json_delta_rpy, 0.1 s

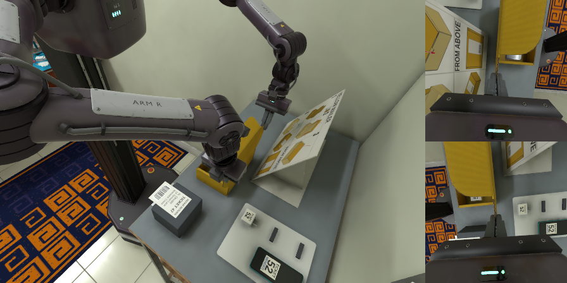R 507 -206 165, 8 25 -97, 95 -32 0, 2. L 593 65 165, -8 -25 -96, -95 31 0, 2. Base. Camera 541 -556 682, -16 67 -72, 96 28 5

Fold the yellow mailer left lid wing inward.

{"right": {"position": {"x": -1.5, "y": 0.5, "z": -0.1}, "rotation": {"roll": 0.1, "pitch": 0.1, "yaw": -1.4}, "grip": 0.00}, "left": {"position": {"x": -1.0, "y": 0.6, "z": 0.0}, "rotation": {"roll": 0.4, "pitch": -0.3, "yaw": 1.6}, "grip": 0.00}}
